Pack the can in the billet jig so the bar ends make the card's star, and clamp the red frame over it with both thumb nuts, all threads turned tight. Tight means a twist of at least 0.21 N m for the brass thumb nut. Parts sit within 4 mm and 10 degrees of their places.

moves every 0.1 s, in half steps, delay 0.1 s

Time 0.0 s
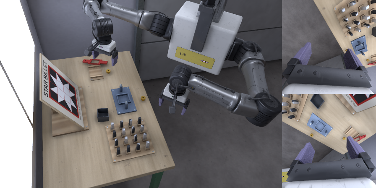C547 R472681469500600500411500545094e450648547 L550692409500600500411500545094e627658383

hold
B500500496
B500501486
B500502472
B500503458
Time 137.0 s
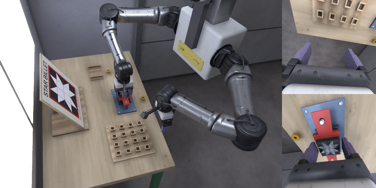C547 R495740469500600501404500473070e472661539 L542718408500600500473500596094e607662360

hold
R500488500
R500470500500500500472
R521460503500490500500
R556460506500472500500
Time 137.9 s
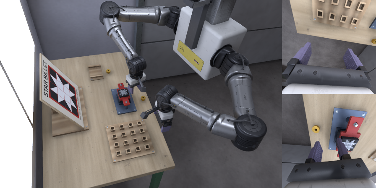C547 R514733471499600500418499442042e473656536 L542718408500600500473500596094e607662360

R556570506500472497500e508544457
R529560504500486497500e505540476
R507538501500496500500
hold
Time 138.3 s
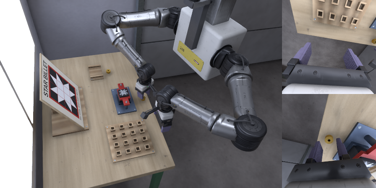C547 R524746472500600500430500429042e474664527 L542718408500600500473500596094e607663360

R498502499
hold
hold
R502502501
R500514500
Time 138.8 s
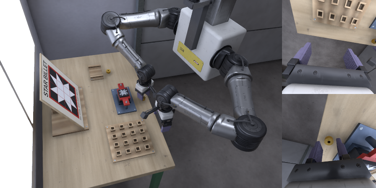C547 R524747472500600500430500429042e474665526 L542718408500600500473500596094e607663360

R498526499
R498530499
R500528500
R500518500
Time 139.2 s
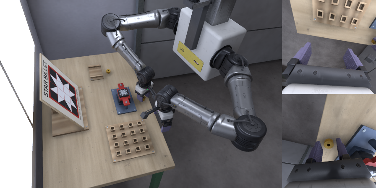C547 R524751471500600500430500429042e475669526 L542718408500600500473500596094e607663360

hold
hold
R500500500500500500480
hold
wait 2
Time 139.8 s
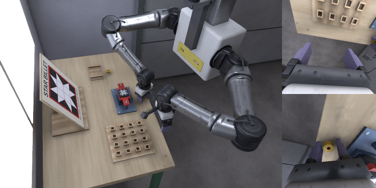C547 R524753472500600500430500429042e475670525 L542718408500600500473500596094e607663360

hold
hold
hold
hold
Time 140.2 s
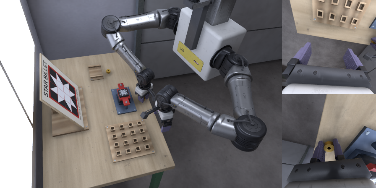C547 R524753472500600500430500429026e475670525 L542718408500600500473500596094e607663360

hold
hold
R500476500500500500496
R498448499500496500500
R491416492500476500500
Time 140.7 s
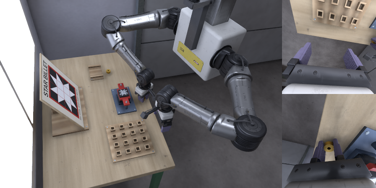C547 R524750471500600500430500429025e475667526 L542718408500600500473500596094e608663360

R482402487500452500500
R472418478500424500500
R464448471500402500500e505456504
R461472469500392500500e503474503
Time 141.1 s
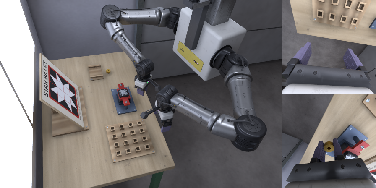C547 R521734469500600500455500411025e475656529 L542718408500600500473500596094e608663360

R461484469500390500500e502486501
R461494469500390500500e501504496
R461496469500388500500e501506493
R461500469500388500500e501508493
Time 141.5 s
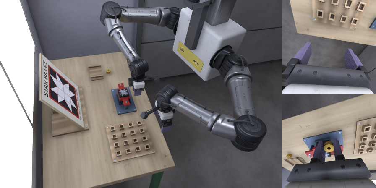C547 R511730462500600500540500408025e475653528 L542718408500600500473500596094e607663360

R461500469500390500500e501508493
R461500469499390502500e501510493
R463502470499394502500e500514494
R470512477500416500500e500516494
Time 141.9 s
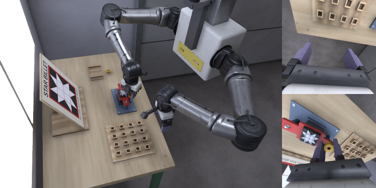C547 R503730455500600500593500463025e475656526 L542718408500600500473500596094e607663360

R481520486500444500500e500516494
R490516494500470500500e500508497
R497506497e501504496
hold
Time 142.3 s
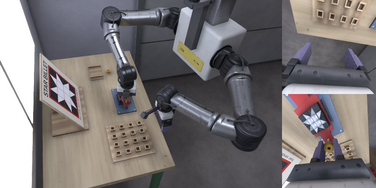C547 R500733453500600500600500498025e475658525 L542718408500600500473500596094e607663360

hold
hold
R500502503
hold
R500506503
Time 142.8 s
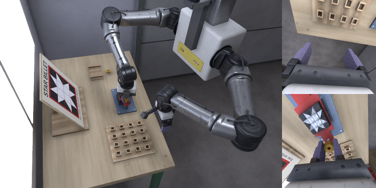C547 R500733453500600500600500498025e475658525 L542718408500600500473500596094e607663360

R500508500
R500508500
R500508500
R500508500
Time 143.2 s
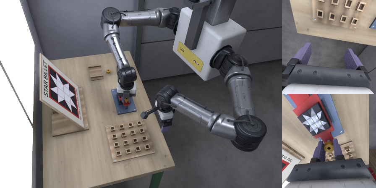C547 R500735453500600500600500498025e475659525 L542718408500600500473500596094e608663360

R500508500
R500506500
hold
hold
R500504500500546500500
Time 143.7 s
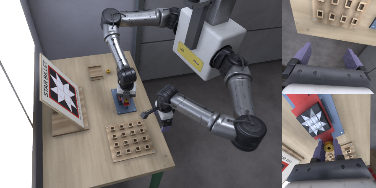C547 R500736453500600500600500498025e475660525 L542718408500600500473500596094e607663360

R500504500500594500500e500498500
R500504500500618500500
R501504498500618500500e502496494
R501504498500618500500
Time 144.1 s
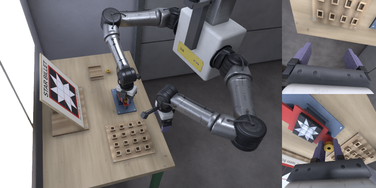C547 R500736453500600500580500440025e475659525 L542718408500600500473500596094e607663360

R501504498500618500500
R501504498500620500500e500498500
R501504498500618500500
R501504498500618500500e502496494
